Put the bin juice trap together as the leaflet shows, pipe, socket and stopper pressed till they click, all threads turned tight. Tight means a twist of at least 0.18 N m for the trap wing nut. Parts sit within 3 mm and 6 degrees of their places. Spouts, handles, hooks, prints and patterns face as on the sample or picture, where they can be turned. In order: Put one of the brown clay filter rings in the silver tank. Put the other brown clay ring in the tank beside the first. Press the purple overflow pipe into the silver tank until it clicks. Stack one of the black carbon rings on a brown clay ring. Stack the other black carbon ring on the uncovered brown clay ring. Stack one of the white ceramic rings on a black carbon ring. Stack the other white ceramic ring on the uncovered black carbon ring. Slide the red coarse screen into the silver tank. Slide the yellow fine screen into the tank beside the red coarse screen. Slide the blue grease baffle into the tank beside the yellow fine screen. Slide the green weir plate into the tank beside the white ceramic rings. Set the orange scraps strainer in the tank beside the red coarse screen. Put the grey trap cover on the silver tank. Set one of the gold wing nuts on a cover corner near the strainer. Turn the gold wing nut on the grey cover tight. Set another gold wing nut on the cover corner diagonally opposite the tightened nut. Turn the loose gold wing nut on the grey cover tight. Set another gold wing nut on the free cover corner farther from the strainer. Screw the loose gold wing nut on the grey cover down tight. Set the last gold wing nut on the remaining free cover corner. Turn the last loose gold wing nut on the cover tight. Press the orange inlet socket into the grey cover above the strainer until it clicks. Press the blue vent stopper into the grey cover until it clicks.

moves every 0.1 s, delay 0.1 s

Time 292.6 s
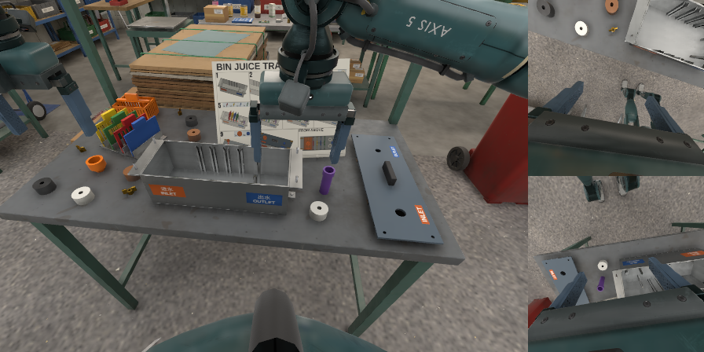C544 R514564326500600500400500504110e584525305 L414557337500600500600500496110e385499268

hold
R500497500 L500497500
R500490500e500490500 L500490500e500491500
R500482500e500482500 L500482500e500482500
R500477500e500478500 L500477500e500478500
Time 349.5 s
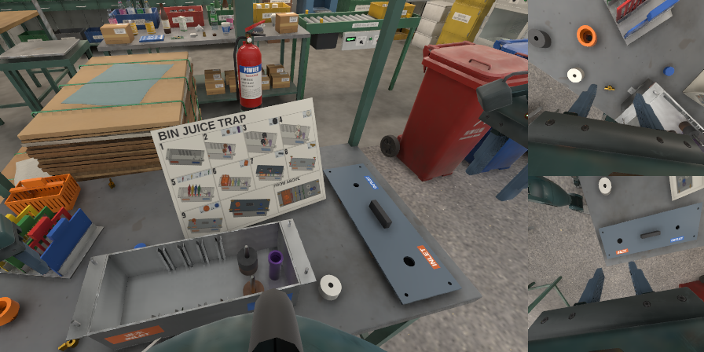C544 R586568314501600500478500597044e631533258 L399602292496600506577499564066e367537225

L458511466498492499500
L456515471499492500500
L455519476499493500500e511496478
L454521480499493499500e507500487
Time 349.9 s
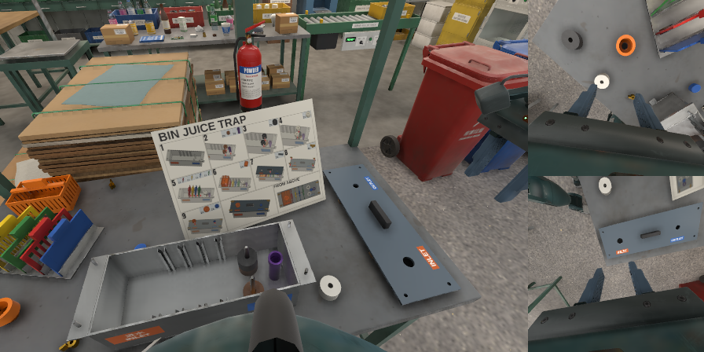C544 R586569314501600500478500597044e631533258 L380608279497600504568499573066e373533205

L454523481499493499500e504503492
L454523481499493499500
L454523482499493499500
L459521485499494500500
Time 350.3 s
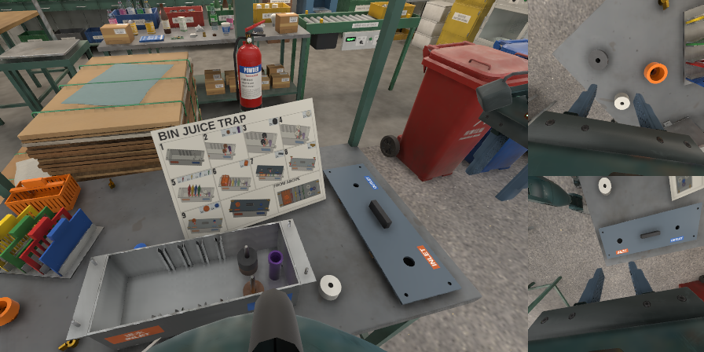C544 R586568314501600500478500597044e631533258 L360618271500600502560499580066e375534201

L468516488499495500500
L480510492
L491504497500499500500
hold
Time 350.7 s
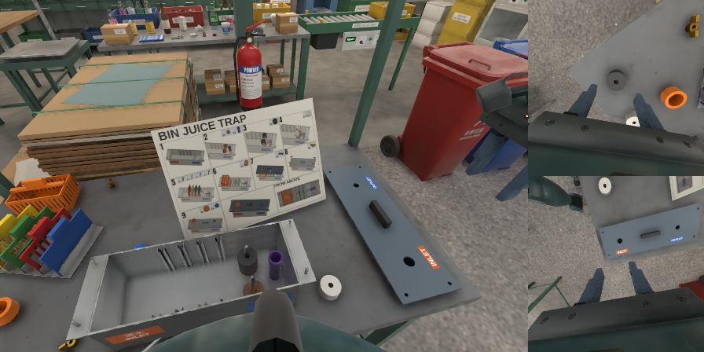C544 R586568314501600500478500597044e631533258 L347624267500600501555499583066e374534204

hold
hold
hold
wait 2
L500511500e499506501
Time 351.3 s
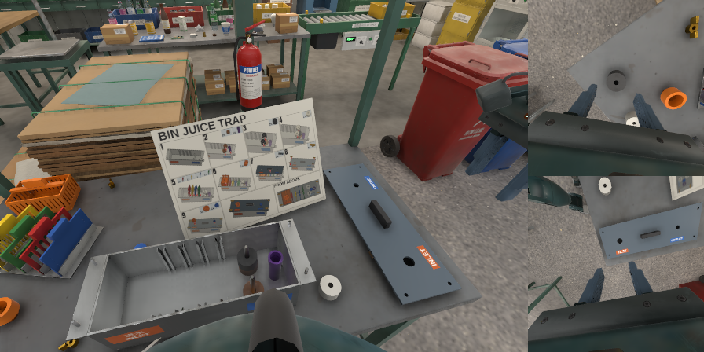C544 R586568314501600500478500597044e631533258 L347624267500600501555499583066e374535204

L501523500
L501531500
L500533500
L500526500
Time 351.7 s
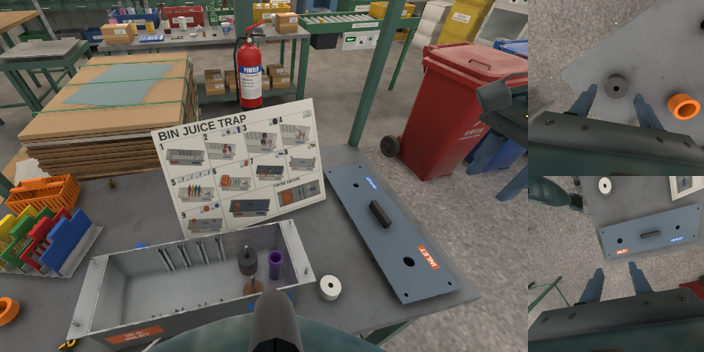C544 R586568314501600500478500597044e631533258 L348634267500600501555499583066e372537207

L500516500
L500507500
L500502500
hold
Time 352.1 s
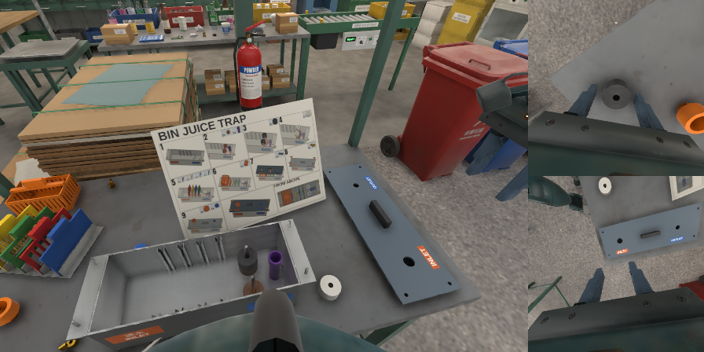C544 R586568314501600500478500597044e631533258 L348641267500600501555499583066e371538211

L500500500500500500468
hold
hold
hold
hold
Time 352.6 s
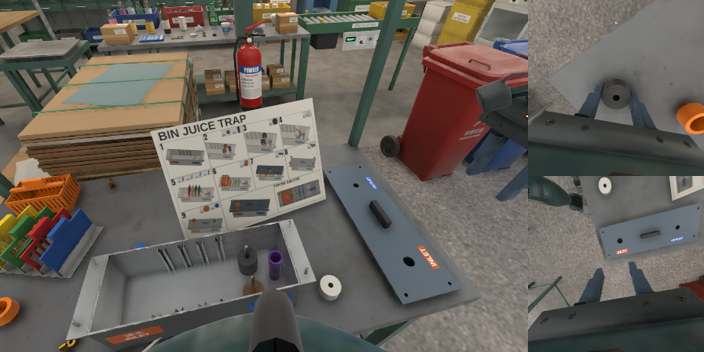C544 R586568314501600500478500597044e631533258 L348641267500600501555499583044e371538211

hold
hold
hold
L505487501500501500490e504498491
L512473503e507496483
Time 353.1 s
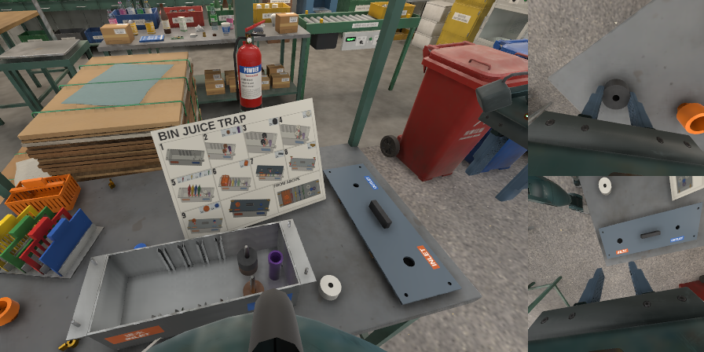C544 R586568314501600500478500597044e631533258 L348640267500600501555499583042e371538211

L524467506500503500500
L536468510500505500500
L541469512500506500500e506491489
L542469512500507500500e505496492
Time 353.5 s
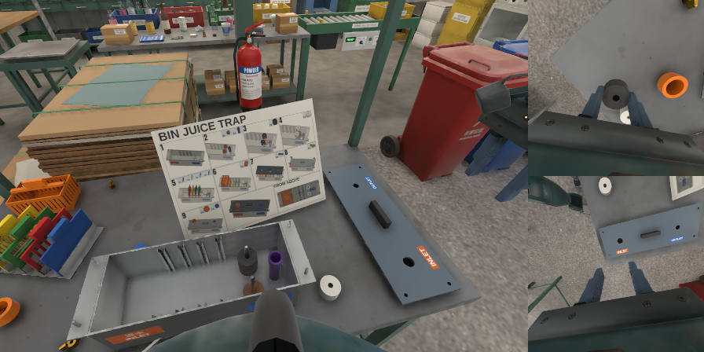C544 R586568314501600500478500597044e631533258 L360626270500600501560499580041e374535204

L543469511500507499500e504497493
L543470511500506499500e501497499
L543472513500506499500e498499504
L543473516500506500500e494501512
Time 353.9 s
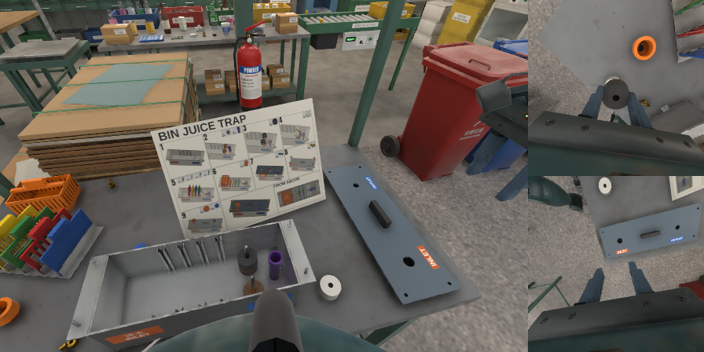C544 R586568314501600500478500597044e631534258 L379613274500600501568499574041e375534201

L544478518499507500500e490505521
L546483521500507499500e487507531
L546490523500507499500e485509541
L545493527500508499500e484508552
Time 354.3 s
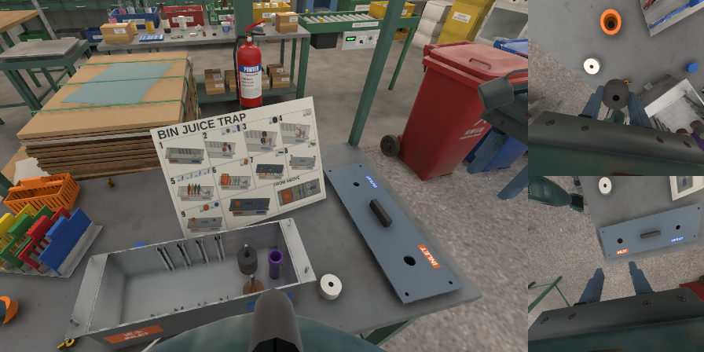C544 R586567314501600500478500597044e631533258 L399602282500600501575499566041e371534210

L546498528500508500500e487510562
L545500529500508500500
L545501529500508499500
L545500529500507499500
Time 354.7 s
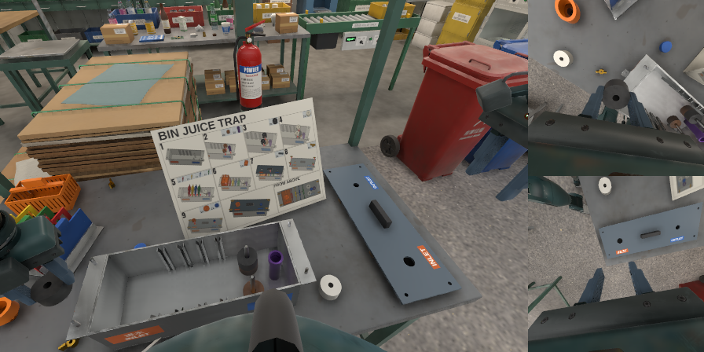C544 R586568314501600500478500597044e631533258 L419602294500600501582500557041e366539236

L547500527501507500500
L549500523501508500500
L552500517500509499500e524505562
L553500512500508499500
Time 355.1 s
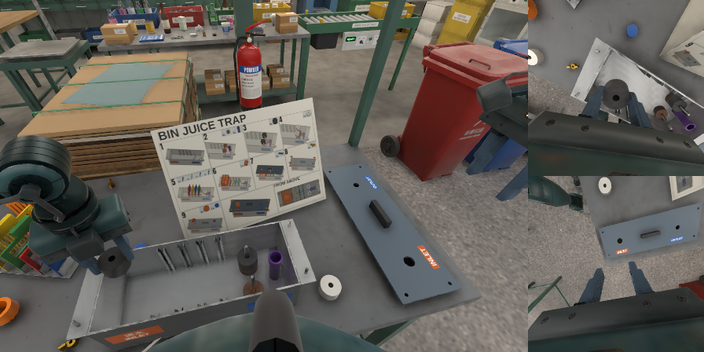C544 R586568314501600500478500597044e631533258 L440602304500600501588500547041e371543265

L553500506501508500500
L553500501500508500500
L554500498500508499500
L554500497500507499500
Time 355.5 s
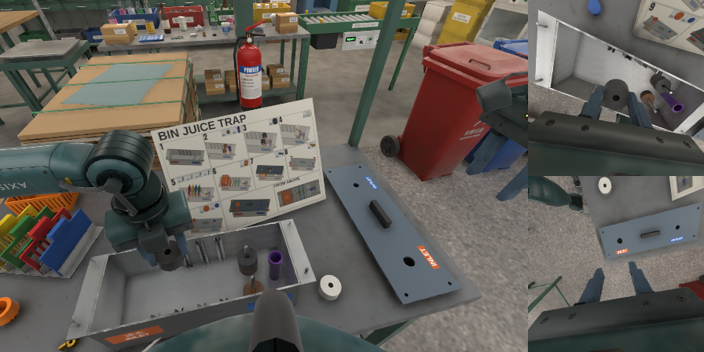C544 R586568314501600500478500597044e631533258 L463602305499600501593500536041e386546289

L553500497500508499500
L553501498500508499500
L551508498500507500500
L545517497500506500500e546509519
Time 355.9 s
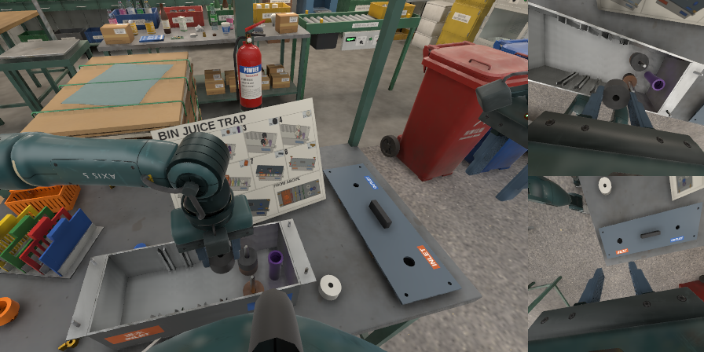C544 R586568314501600500478500597044e631533258 L486602304500600501597500525041e407549306

L528523498501504499500e528510509
L511525499501502499500
L502516499
L500505500
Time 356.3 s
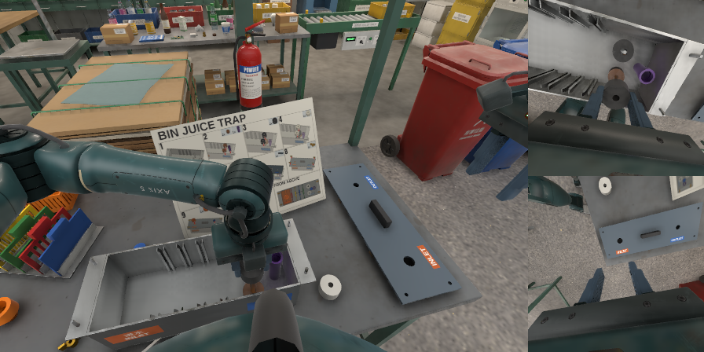C544 R586568314501600500478500597044e631533258 L497611303500600501598500520041e421553311

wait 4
L500500500
hold
hold
L500505499499500500500
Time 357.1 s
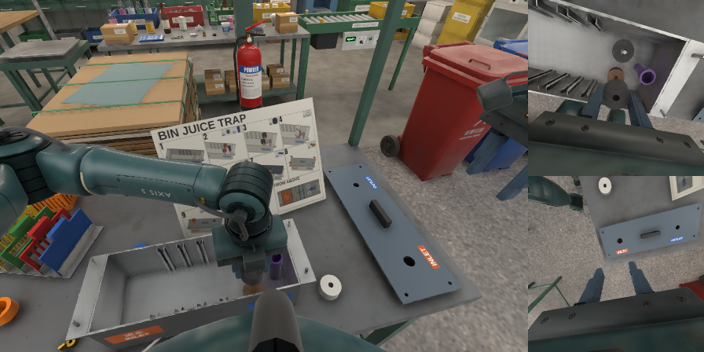C544 R586568314501600500478500597044e631533258 L497612303500600502598499520041e421554311

L500511499
L500513499
L500513500
L500520500
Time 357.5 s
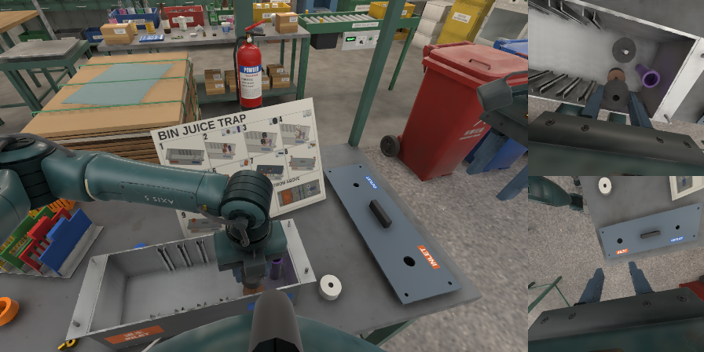C544 R586568314501600500478500597044e631533258 L497616303500600501598500520041e421556310

L500527500
L500528499
L500523500
L500518500
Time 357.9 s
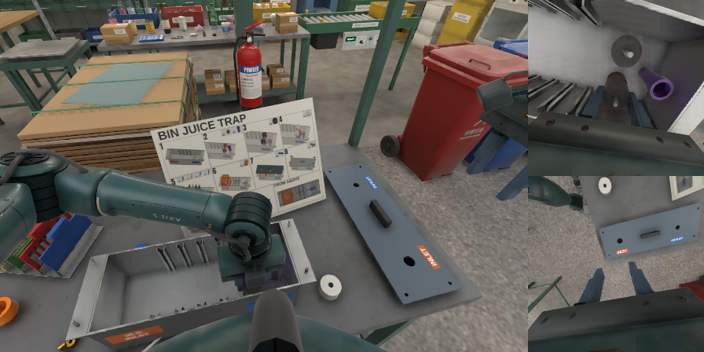C544 R586568314501600500478500597044e631533258 L497626303500600501598500520041e422561309

L500513500
L500507499
L500502500500501500500
hold
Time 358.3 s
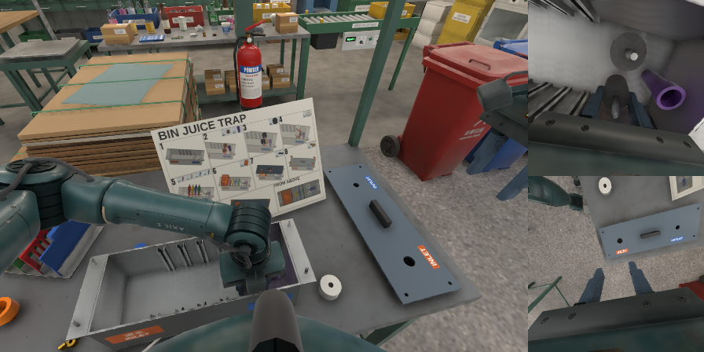C544 R586568314501600500478500597044e631533258 L497631303501600501598499520041e422564308

hold
L499501500500500500515
hold
hold
